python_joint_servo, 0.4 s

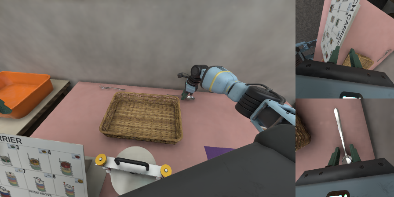R joints 84 41 -67 47 83 -73 -56, 619 -427 816, 12 18 -98, 83 -56 0, 31. L joints 148 54 -111 109 -67 92 -52, 439 279 1131, 0 0 -100, 97 -25 0, 32. Torso joints 454. Base. Head -18 46. Camera 161 -25 1371, 66 -22 -72, -31 -95 0
right.servo_j([1.470, 0.723, -1.174, 0.817, 1.452, -1.270, -0.971])
right.gripper.move(0.031)
left.servo_j([2.581, 0.937, -1.939, 1.905, -1.164, 1.612, -0.913])
left.gripper.move(0.032)
torso.move(0.454)
base.move(0.000, 0.000, 0.000)
head.move(-0.316, 0.800)

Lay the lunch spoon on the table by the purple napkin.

right.servo_j([1.474, 0.711, -1.174, 0.803, 1.450, -1.270, -0.972])
right.gripper.move(0.017)
